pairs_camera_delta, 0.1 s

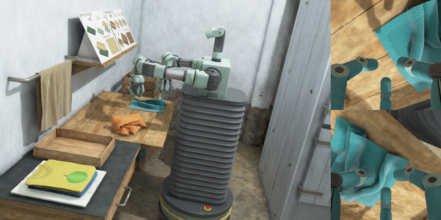R -9 -139 2226, -11 93 35, -3 35 -94, 32, tips 0 -29 145, 19 11 144, -19 11 144. L -202 -109 2169, -11 93 35, 13 -33 93, 32, tips 0 28 145, 19 -11 144, -19 -11 144. Base. Camera 1593, 11 -93 -35

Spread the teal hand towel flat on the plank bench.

R: position x=-6 y=+22 z=-12 rotation rx=+0.1 ry=-0.9 rz=-0.4 grip=+12 thumb thumb_x=+0 thumb_y=-2 thumb_z=+2 index index_x=+7 index_y=+4 index_z=+3 middle middle_x=-7 middle_y=+4 middle_z=+3 | L: position x=-7 y=+9 z=+10 rotation rx=+0.0 ry=-0.4 rz=-0.2 grip=+11 thumb thumb_x=+0 thumb_y=+2 thumb_z=+2 index index_x=+7 index_y=-4 index_z=+3 middle middle_x=-7 middle_y=-4 middle_z=+3 | base forward=+0 left=+0 turn_left=+0.0
